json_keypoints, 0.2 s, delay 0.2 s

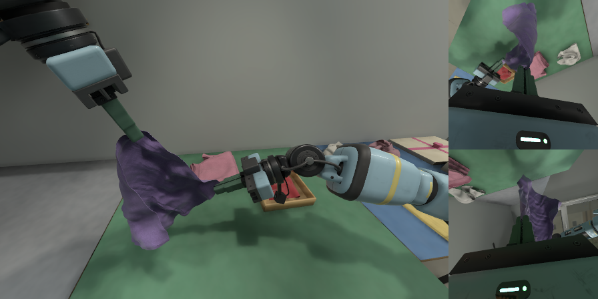R 481 -22 207, 5 91 -40, -100 6 0, 2. L 465 123 381, 16 -20 -97, 79 61 0, 2. Base. Head -6 34. Camera 223 -9 502, 82 -8 -57, -10 -99 0
{"right": {"points": [474.6, -132.1, 255.2, 491.9, -23.1, 206.8, 470.2, -21.8, 206.9]}, "left": {"points": [445.2, 147.4, 497.3, 473.3, 129.9, 381.4, 456.2, 116.5, 381.4]}, "base": [0.0, 0.0, 0.000], "head": [-0.101, 0.601]}

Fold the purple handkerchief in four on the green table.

{"right": {"points": [467.2, -156.6, 308.2, 480.4, -63.0, 233.7, 460.3, -62.1, 233.9]}, "left": {"points": [443.2, 153.3, 482.9, 467.7, 127.6, 367.7, 448.2, 118.6, 367.6]}}
